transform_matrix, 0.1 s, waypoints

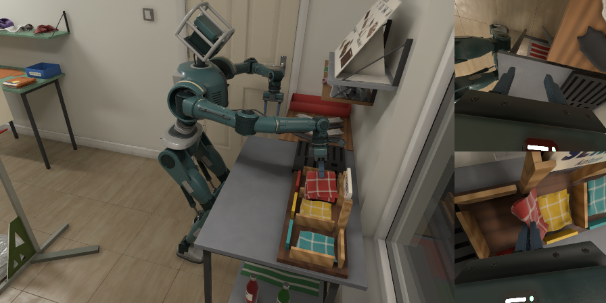R 652 -250 893, 21 -26 -94, 0 -96 27, 4. L 347 260 903, 0 -16 -99, 100 1 0, 60. Base. Camera 573 -1355 1629, -24 82 -52, 95 30 2
right matrix: 0.977 -0.002 0.214 0.652 0.055 -0.964 -0.261 -0.250 0.206 0.267 -0.941 0.893; gripper: 0.004
left matrix: -0.009 1.000 -0.003 0.347 0.986 0.009 -0.165 0.260 -0.165 -0.005 -0.986 0.903; gripper: 0.060
base: 0.000 0.000 0.000

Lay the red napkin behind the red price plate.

right matrix: 0.977 -0.003 0.214 0.649 0.073 -0.935 -0.347 -0.224 0.201 0.354 -0.913 0.878; gripper: 0.006
left matrix: -0.003 1.000 -0.004 0.348 0.988 0.002 -0.152 0.260 -0.152 -0.004 -0.988 0.902
base: 0.000 0.001 0.000
